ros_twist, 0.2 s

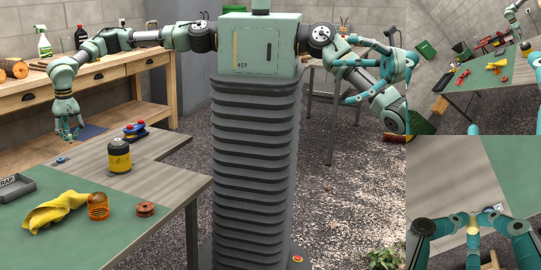R 365 -624 114, 0 -1 -100, 34 -94 1, 14, tips 0 -15 146, 11 6 146, -15 9 146. L 459 301 441, 28 -96 -7, -96 -28 -6, 142, tips 0 82 147, 71 -41 147, -71 -41 147. Base. Camera 1475 283 661, -87 -31 -38, -32 95 -2

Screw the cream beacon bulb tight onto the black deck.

right_twist: {linear: {x: -0.009, y: 0.229, z: 0.073}, angular: {x: 0.00, y: 0.03, z: 1.04}}
right_gripper: {position: 0.000}
right_thumb: {thumb_x: 0.000, thumb_y: 0.010, thumb_z: -0.010}
right_index: {index_x: -0.015, index_y: -0.010, index_z: -0.010}
right_middle: {middle_x: 0.020, middle_y: -0.010, middle_z: -0.010}
left_twist: {linear: {x: 0.000, y: 0.002, z: 0.000}, angular: {x: 0.00, y: 0.00, z: 0.00}}
left_gripper: {position: 0.142}
left_thumb: {thumb_x: 0.000, thumb_y: 0.000, thumb_z: 0.000}
left_index: {index_x: 0.000, index_y: 0.000, index_z: 0.000}
left_middle: {middle_x: 0.000, middle_y: 0.000, middle_z: 0.000}
cmd_vel: {linear: {x: 0.000, y: 0.000}, angular: {z: 0.00}}
